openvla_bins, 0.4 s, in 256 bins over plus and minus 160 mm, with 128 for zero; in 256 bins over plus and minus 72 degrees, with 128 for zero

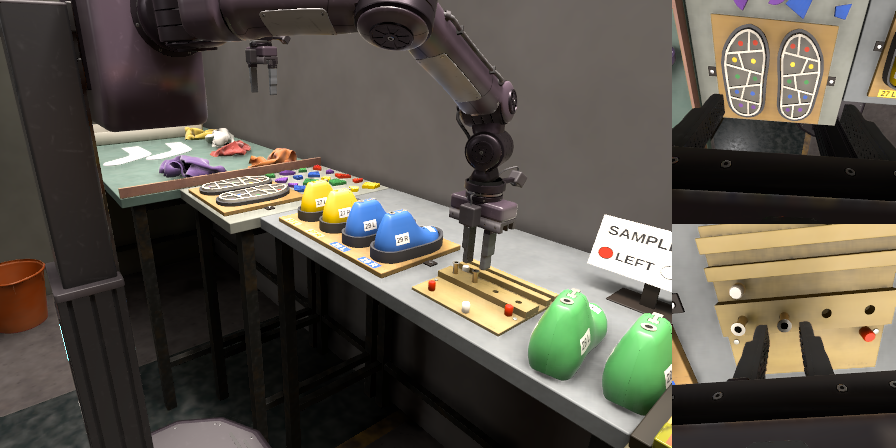R 264 66 853, 1 94 35, 59 28 -76, 28. L -219 -405 1371, 0 94 35, 59 28 -76, 110. Base. Camera 430, 0 -94 -35

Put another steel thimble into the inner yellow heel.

128 139 133 128 128 128 65 128 128 128 128 128 128 255 128 128 128
